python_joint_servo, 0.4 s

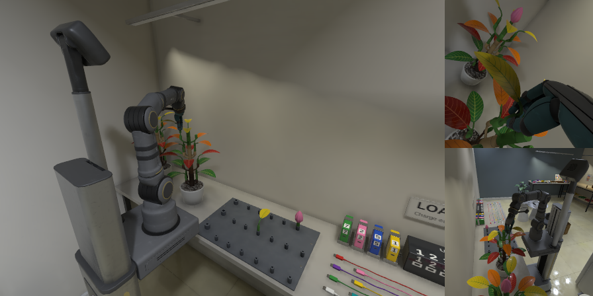R joints -17 -11 11 97 13 58 -18, 384 227 446, 0 0 -100, 74 68 0, 4, tips 12 30 105, 20 47 105, 5 48 105. Torso joints 580. Base. Camera -322 -626 715, 74 59 -34, 62 -78 -2
arm.servo_j([-0.297, -0.189, 0.186, 1.687, 0.219, 1.018, -0.310])
arm.gripper.move(0.004)
arm.move_thumb(0.012, 0.030, 0.105)
arm.move_index(0.020, 0.047, 0.105)
arm.move_middle(0.005, 0.048, 0.105)
torso.move(0.580)
base.move(0.000, 0.000, 0.000)

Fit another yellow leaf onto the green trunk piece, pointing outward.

arm.servo_j([-0.298, -0.192, 0.186, 1.702, 0.221, 1.005, -0.312])
arm.gripper.move(0.000)
arm.move_thumb(0.014, 0.036, 0.103)
arm.move_index(0.019, 0.043, 0.105)
arm.move_middle(0.005, 0.046, 0.104)
